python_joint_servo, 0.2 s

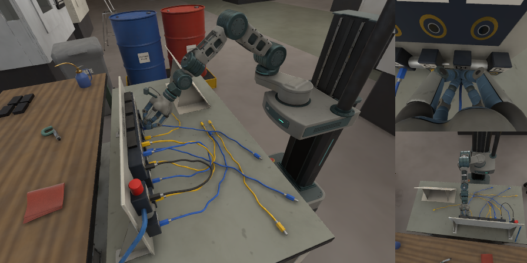R joints 69 -75 46 89 1 -2 136, 750 -92 97, 73 6 -68, -42 -75 -52, 5, tips 0 -9 157, 7 0 157, 0 15 159, -14 0 159. Torso joints 584. Base. Camera 693 653 632, -18 -74 -65, -96 28 -6
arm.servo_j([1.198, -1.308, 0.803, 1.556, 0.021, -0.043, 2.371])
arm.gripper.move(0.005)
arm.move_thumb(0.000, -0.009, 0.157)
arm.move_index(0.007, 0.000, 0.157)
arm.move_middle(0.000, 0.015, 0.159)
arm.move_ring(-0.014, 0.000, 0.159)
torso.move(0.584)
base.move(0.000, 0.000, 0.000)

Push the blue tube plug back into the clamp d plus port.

arm.servo_j([1.202, -1.312, 0.805, 1.557, 0.022, -0.064, 2.372])
arm.gripper.move(0.001)
arm.move_thumb(0.000, -0.002, 0.150)
arm.move_index(-0.007, 0.000, 0.145)
arm.move_middle(0.000, -0.004, 0.145)
arm.move_ring(0.005, 0.000, 0.144)
